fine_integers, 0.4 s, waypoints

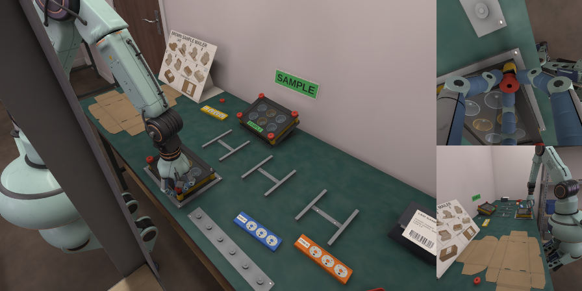R 190 -356 70, 0 0 -100, -63 78 0, 21, tips 0 -18 146, 16 9 146, -17 9 146. Base. Camera -35 -849 694, 48 59 -65, 76 -65 -4
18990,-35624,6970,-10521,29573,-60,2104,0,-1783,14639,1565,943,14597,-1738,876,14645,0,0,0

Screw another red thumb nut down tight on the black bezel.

18979,-35621,6998,-17798,25942,-67,2913,0,-2237,14636,1872,1089,14592,-1984,974,14637,-9,8,1
